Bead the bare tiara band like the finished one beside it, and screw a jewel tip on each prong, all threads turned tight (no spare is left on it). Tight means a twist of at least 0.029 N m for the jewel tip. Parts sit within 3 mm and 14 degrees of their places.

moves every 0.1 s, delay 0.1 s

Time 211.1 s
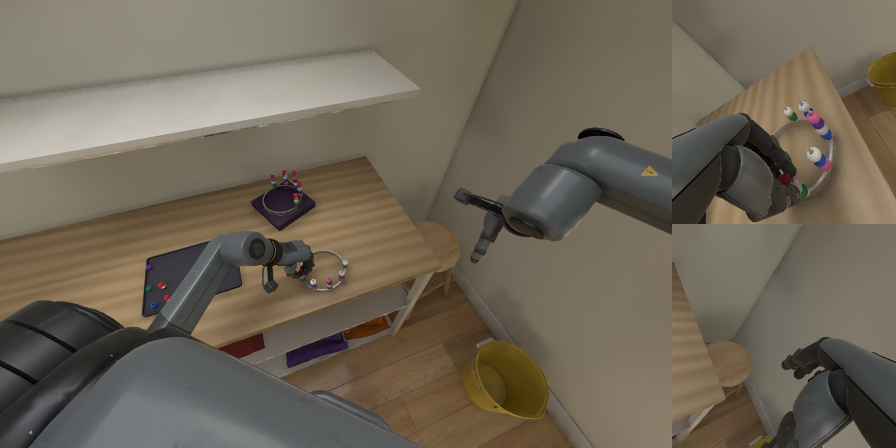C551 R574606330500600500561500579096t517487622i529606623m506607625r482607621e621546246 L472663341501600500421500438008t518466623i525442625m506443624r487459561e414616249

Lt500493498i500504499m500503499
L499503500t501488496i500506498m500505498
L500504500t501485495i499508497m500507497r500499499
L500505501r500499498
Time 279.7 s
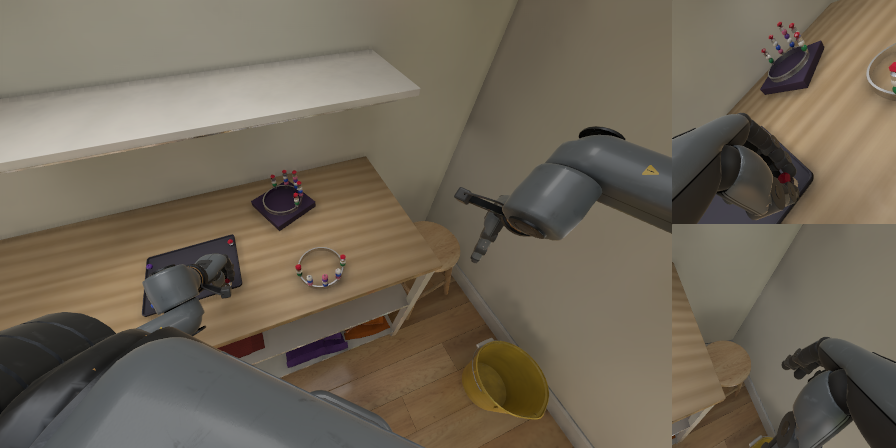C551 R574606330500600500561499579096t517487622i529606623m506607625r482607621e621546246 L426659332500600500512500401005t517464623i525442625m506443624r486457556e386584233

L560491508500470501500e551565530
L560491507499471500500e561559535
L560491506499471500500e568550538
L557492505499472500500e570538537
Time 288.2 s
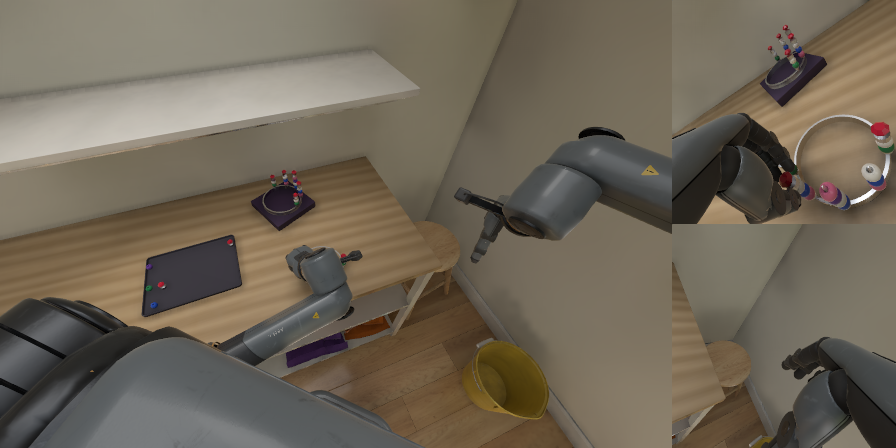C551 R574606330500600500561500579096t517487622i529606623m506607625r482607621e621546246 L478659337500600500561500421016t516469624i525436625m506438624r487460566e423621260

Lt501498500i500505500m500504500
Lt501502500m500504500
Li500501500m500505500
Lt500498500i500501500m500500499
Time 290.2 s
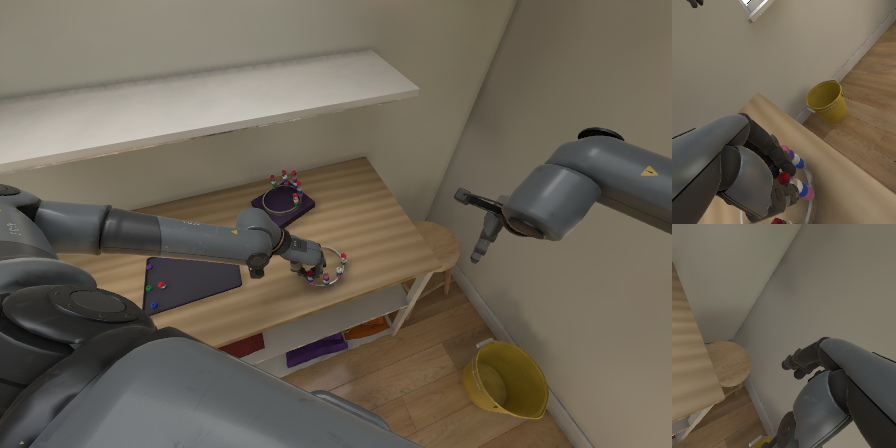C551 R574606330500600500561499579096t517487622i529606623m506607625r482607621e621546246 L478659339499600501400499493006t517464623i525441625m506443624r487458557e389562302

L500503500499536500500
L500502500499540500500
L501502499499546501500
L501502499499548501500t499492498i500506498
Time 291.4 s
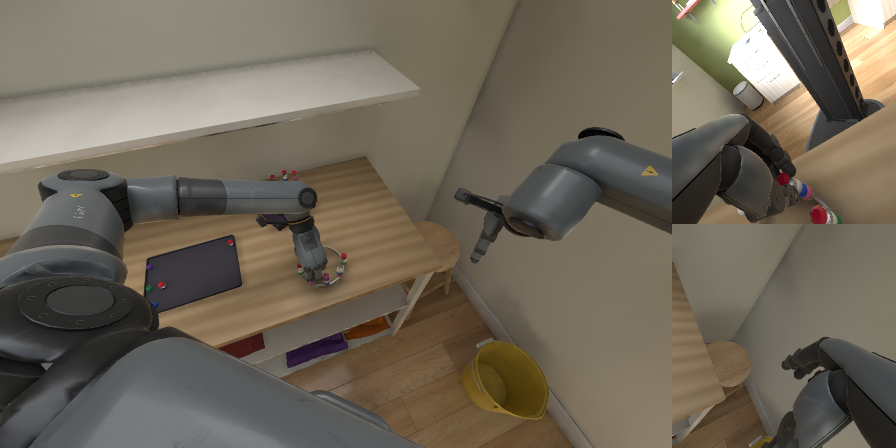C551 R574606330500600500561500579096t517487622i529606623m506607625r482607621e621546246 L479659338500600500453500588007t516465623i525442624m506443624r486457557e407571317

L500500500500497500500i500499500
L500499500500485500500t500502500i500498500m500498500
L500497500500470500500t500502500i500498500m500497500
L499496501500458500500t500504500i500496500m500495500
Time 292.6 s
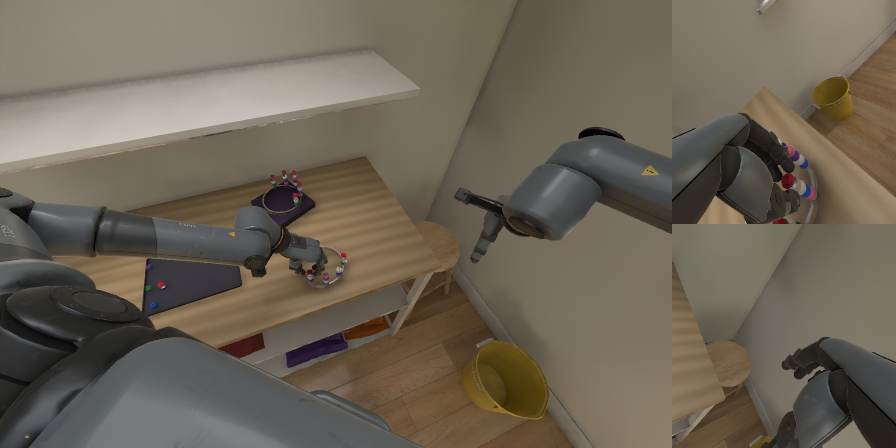C551 R574606330500600500561500579096t517487622i529606623m506607625r482607621e621546246 L479657338499600499403499475018t516471623i525436624m506436624r486457557e389562300

L500500499501462500500t501501500r500501505
L500500500501455500500r500501505
L499499501501450500500r500501504
L499498502501446501500r500501504e525563455
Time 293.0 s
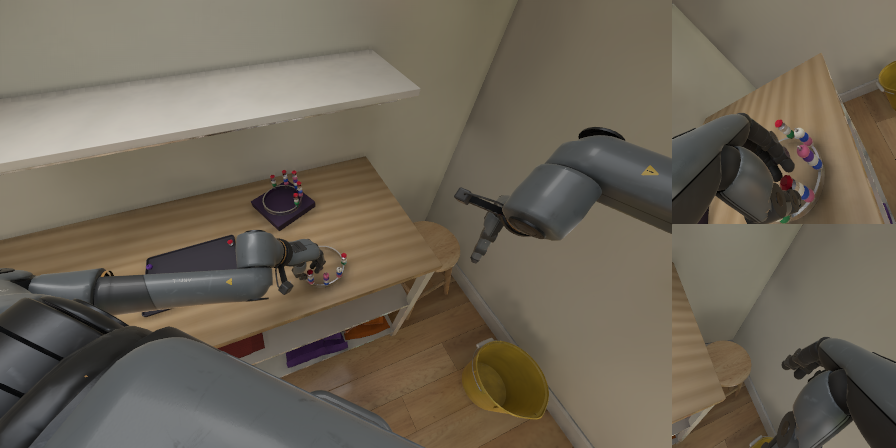C551 R574606330500600500561500579096t517487622i529606623m506607625r482607621e621546246 L479657338500600499434499425020t517471623i525435624m506435624r487459563e385581282

L499499501501445501500
L500500500501445501500e548556475
L501501499500445501500
L501502500500445501500e562542492
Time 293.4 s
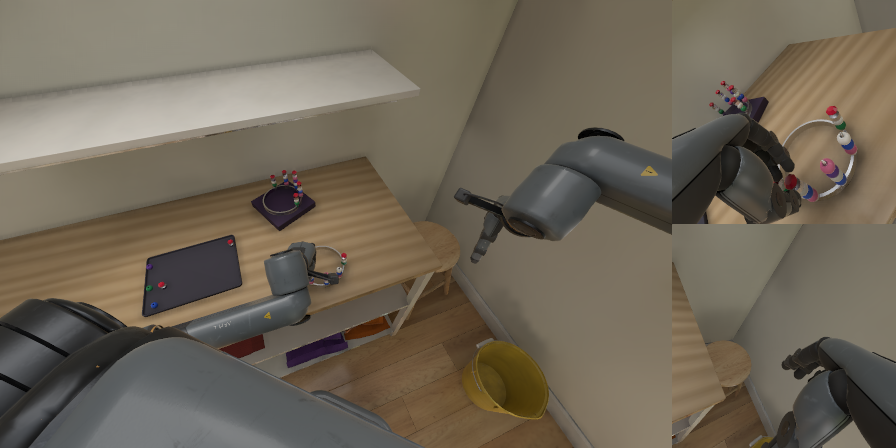C551 R574606330500600500561500579096t517487622i529606623m506607625r482607621e621546246 L478657338501600500511500401020t517471623i525435624m506435624r487460567e400607266

L502505499500452501500
L503506498500461501500
L502505498499476501500
L501502499499491501500
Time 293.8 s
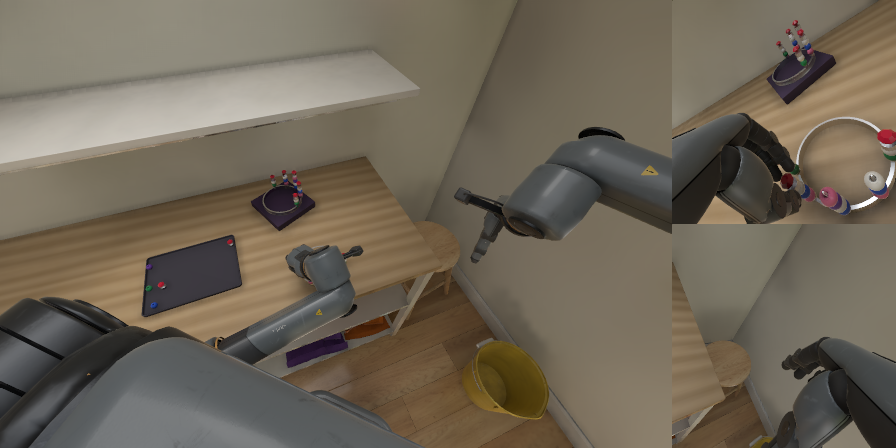C551 R574606330500600500561500579096t517487622i529606623m506607625r482607621e621546246 L478659338501600501570500429020t517471623i525435624m506435624r487460567e424621263

hold
hold
L500499500t500499500i500501500
L501499501t500496500i500504500m500504500
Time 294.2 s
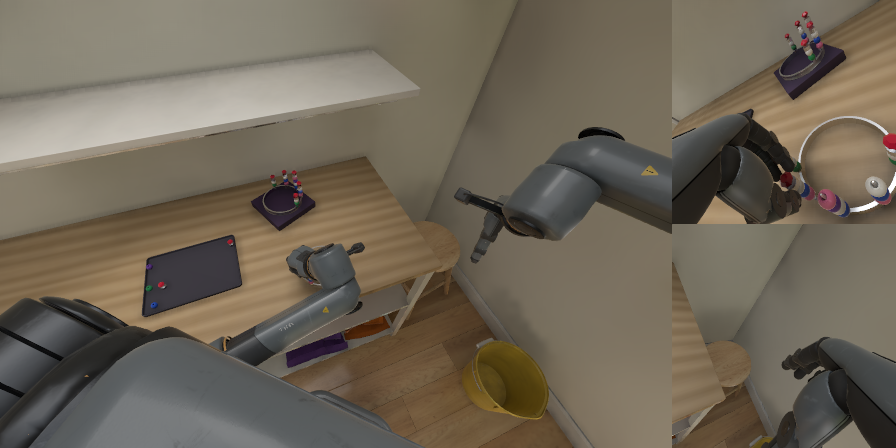C551 R574606330500600500561500579096t517487622i529606623m506607625r482607621e621546246 L478660337500600500573500432020t517471623i525435624m506435624r487460567e428622263

hold
Lt500496500i500504500
L500501500t500497500i500504500m500504500
Lt500497500i500504500
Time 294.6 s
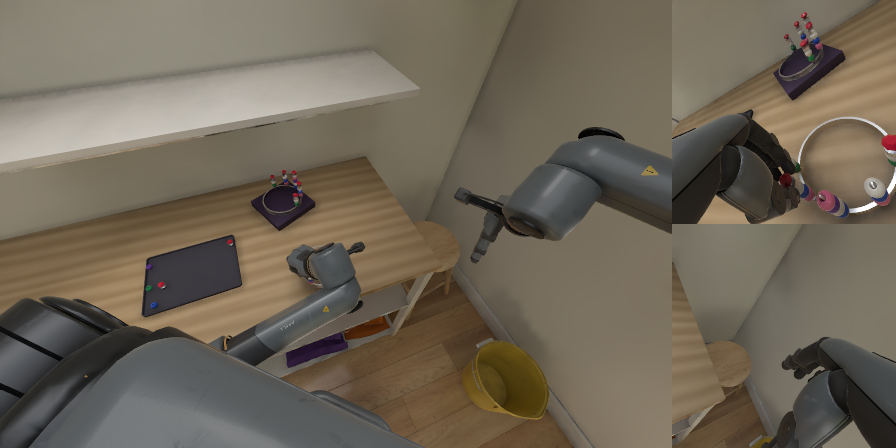C551 R574606330500600500561500579096t517487622i529606623m506607625r482607621e621546246 L478659338500600500573500432012t517468623i525439624m506439624r487460567e428622263

Lt500502500i500501500m500504500
L500500500500502500500i500499500m500504500
L500501500500513500500m500504501e481494502
L500501500500527500500t500498500i500501500m500499500
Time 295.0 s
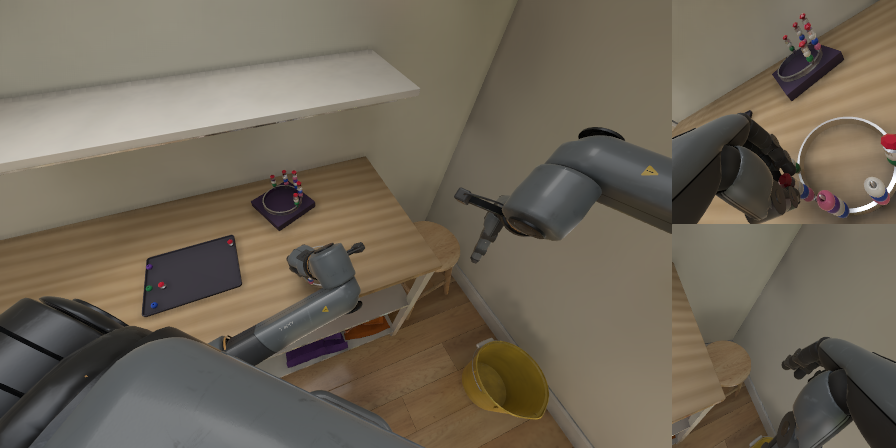C551 R574606330500600500561500579096t517487622i529606623m506607625r482607621e621546246 L478660338500600500570500429011t517469623i525440625m506443624r487460567e427622263

L498501500500538500500t501494499i500504499m500500499r500500499
L498501500500545500500t501491498i500505499m500501498r500500497
L499500500500548500500t501491498i500505499e446464510
L500500501500549499500t501491498m500503499r500500497
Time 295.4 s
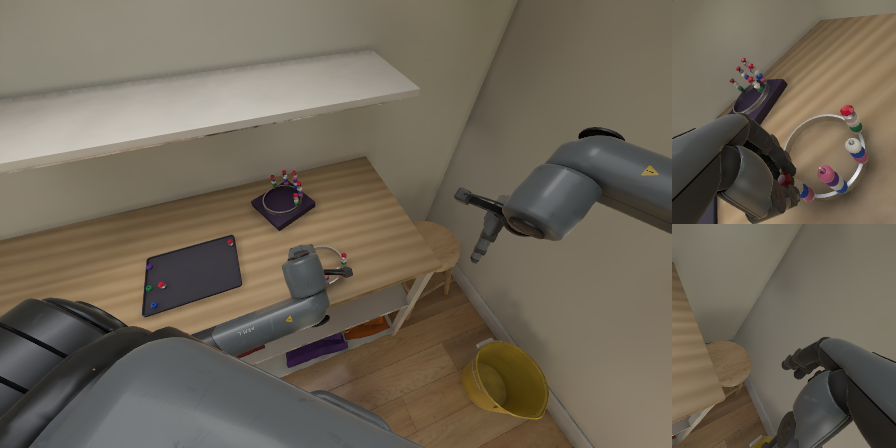C551 R574606330500600500561500579096t517487622i529606623m506607625r482607621e621546246 L478660338499600500517500402008t517466623i525441625m506444624r487460565e409614265

L500500501499549499500i500505498r500500497
L499500500499548500500t501491498i500506498m500504499r500500497
L500501500500549499500r500500497e472443538
L501501500500548499500r500500497
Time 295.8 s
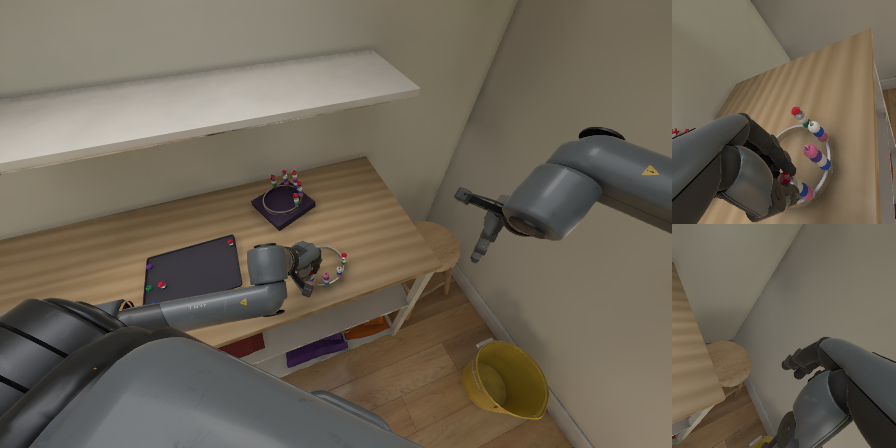C551 R574606330500600500561499579096t517487622i529606623m506607625r482607621e621546246 L479660338499600500446499416006t517465623i525441625m506444624r487460561e390594274

L499501501499543499500
L499501501499539499500r500499498
L499501501500535500500
L498501502500531500500
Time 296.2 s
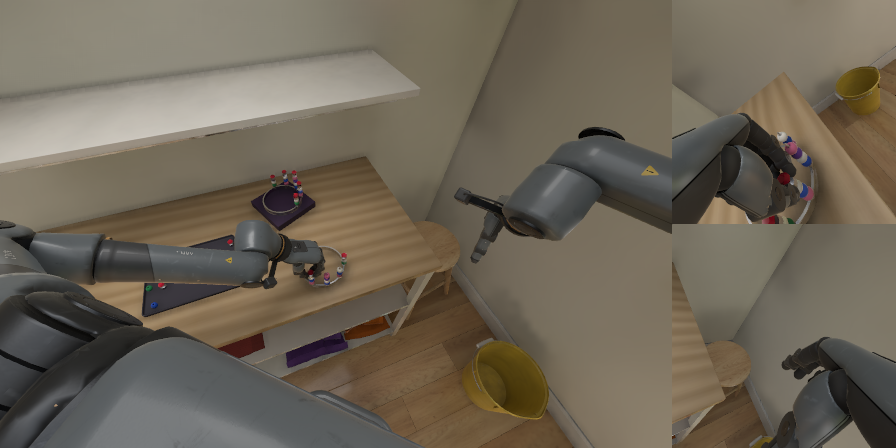C551 R574606330500600500561499579096t517487622i529606623m506607625r482607621e621546246 L479659338500600500406500465006t517466623i525442625m506445624r487459558e387570293

L497501503499529501500t500491497r500499498e515477528
L498502503500529501500
L500502500499534500500
L500501500499540500500
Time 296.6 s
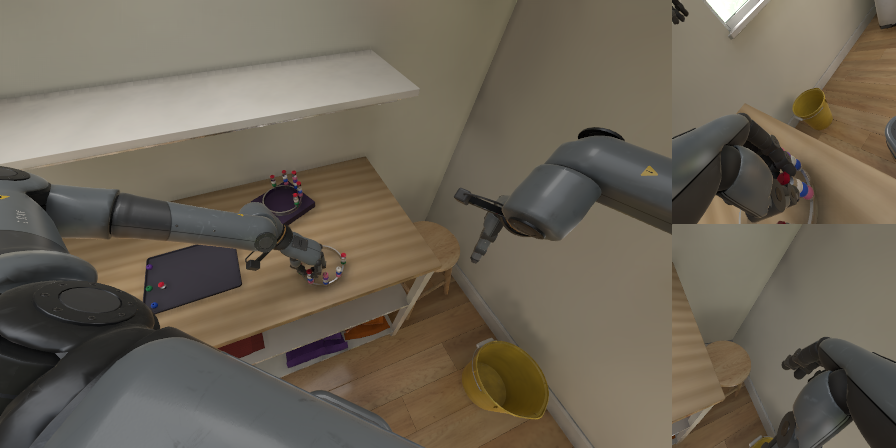C551 R574606330500600500561499579096t517487622i529606623m506607625r482607621e621546246 L478659339499600501401499510006t517465623i525442625m506445624r487458556e392560306

L501501500499544501500
L501501499499547501500
L501501499499545500500
L501501499499538500500
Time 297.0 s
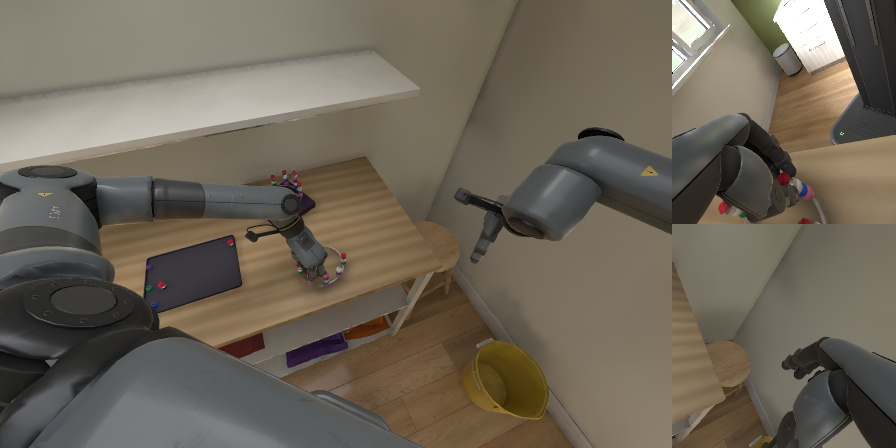C551 R574606330500600500561500579096t517487622i529606623m506607625r482607621e621546246 L479659339500600501428500570006t516466623i524442625m506444624r487458556e401566313

L501500499499525501500
L501500499499511501500
hold
hold
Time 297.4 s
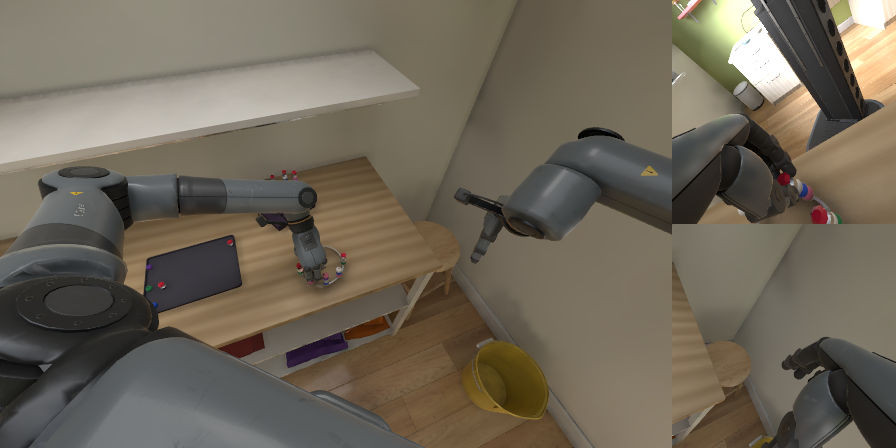C551 R574606330500600500561500579096t517487622i529606623m506607625r482607621e621546246 L479659338500600500452500588006t516466623i524442624m506445624r487458556e407570317

Lt501493498i500504499m500502499
Lt500498500i500501500m500501500
Lt500501500i500499500m500499500
L500500500500498500500t500501500i500499500m500498500
L500499500501485500500t500502500i500498500m500498500
L500497500501470500500t500502500i500497500m500497500e480487488
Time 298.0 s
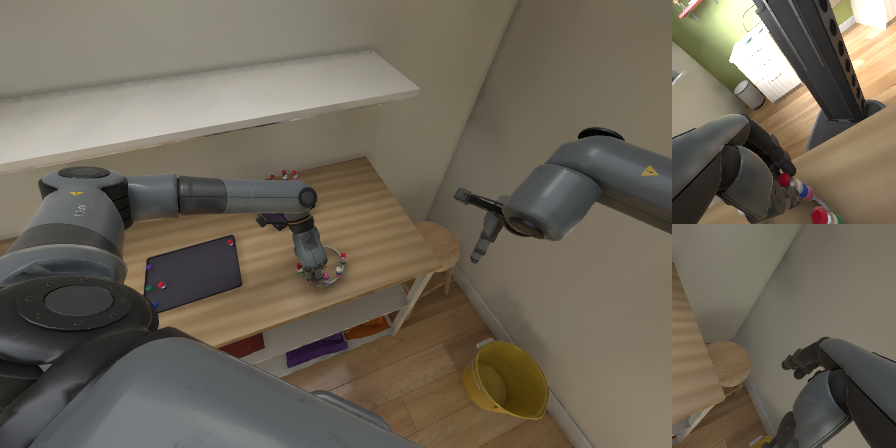C551 R574606330500600500561500579096t517487622i529606623m506607625r482607621e621546246 L479659338500600500449500586010t516468624i525441625m506443624r487458556e407570317

L499496500500457500500t500505500i501494500m500493500r500501502
L499496500500450500500t500503500r500501505
L499497500500455499500t501501500r500501505
L499498500501464499500t501500500i500499500m500498501r500501506
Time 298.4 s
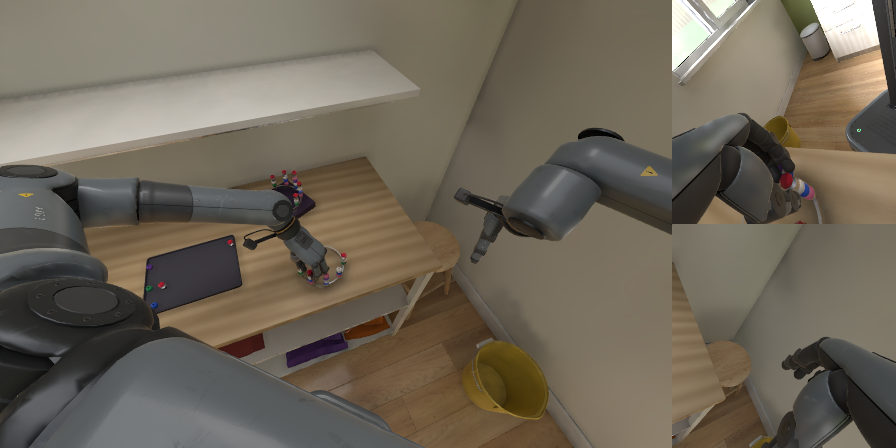C551 R574607330500600500561500579096t517487622i529606623m506607625r482607621e621546246 L479658339499600500407499537020t516472624i525435625m506437624r487459559e397564310

L500500500501469500500r500501506e488486489
L500500500500470499500m500499500
L501499499500472499500e487508481
L501499497500473499500
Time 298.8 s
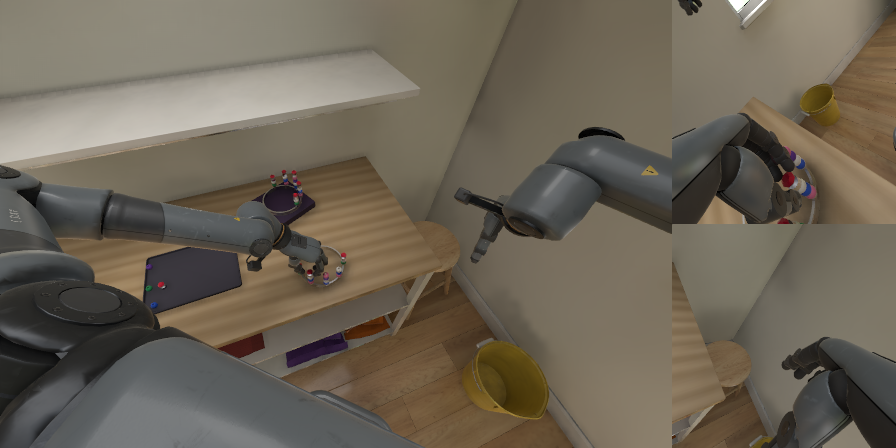C551 R574606330500600500561500579096t517487622i529606623m506607625r482607621e621546246 L478657339499600499401499489020t517472624i525434625m506435625r487460566e391558305

L500499498501472499500
L501500499501469500500
L500501500501460501500
L500500502501453500500
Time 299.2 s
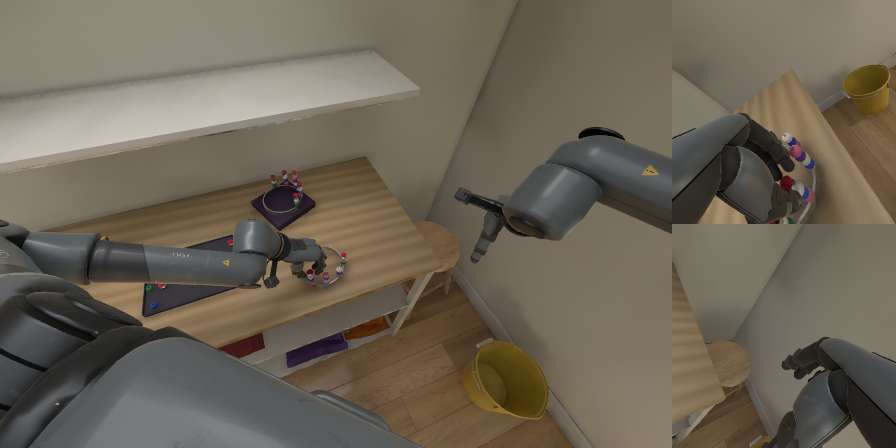C551 R574606330500600500561500579096t517487622i529606623m506607625r482607621e621546246 L479657338499600499416499446021t517472624i525434625m506435624r487460566e386569293

L499499502501447500500
L498498501501444501500e526564462
L498499501501444501500
L500500501501444501500e549556481
